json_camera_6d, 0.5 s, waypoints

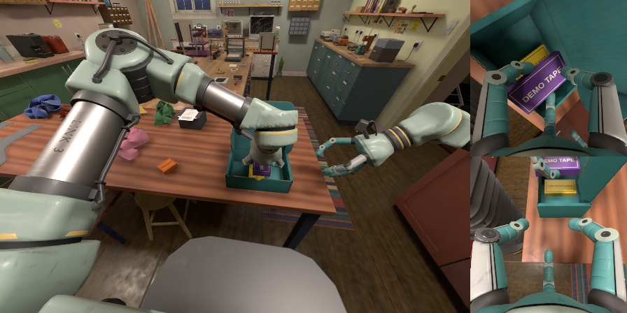R 282 28 479, -74 44 52, 44 -28 85, 71, tips 0 -43 146, 38 22 146, -38 22 147. L 90 3 526, 6 25 97, 10 -97 24, 53, tips 0 30 145, 34 -15 146, -33 -15 146. Base. Camera 469, 0 -73 -68
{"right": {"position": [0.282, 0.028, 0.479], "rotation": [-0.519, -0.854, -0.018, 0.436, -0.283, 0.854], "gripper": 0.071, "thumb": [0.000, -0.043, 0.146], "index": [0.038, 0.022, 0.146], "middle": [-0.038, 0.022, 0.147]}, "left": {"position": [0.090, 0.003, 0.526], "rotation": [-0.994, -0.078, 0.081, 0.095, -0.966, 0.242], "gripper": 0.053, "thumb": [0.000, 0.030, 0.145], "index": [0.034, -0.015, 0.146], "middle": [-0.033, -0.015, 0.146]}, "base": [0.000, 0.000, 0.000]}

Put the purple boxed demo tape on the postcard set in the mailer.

{"right": {"position": [0.281, 0.028, 0.479], "rotation": [-0.520, -0.854, -0.017, 0.436, -0.283, 0.854], "gripper": 0.072, "thumb": [0.000, -0.044, 0.146], "index": [0.038, 0.022, 0.146], "middle": [-0.038, 0.023, 0.147]}, "left": {"position": [0.093, 0.036, 0.585], "rotation": [-0.993, -0.077, 0.086, 0.096, -0.966, 0.238], "gripper": 0.039, "thumb": [0.000, 0.030, 0.145], "index": [0.022, -0.012, 0.143], "middle": [-0.022, -0.012, 0.143]}, "base": [0.000, 0.000, 0.000]}
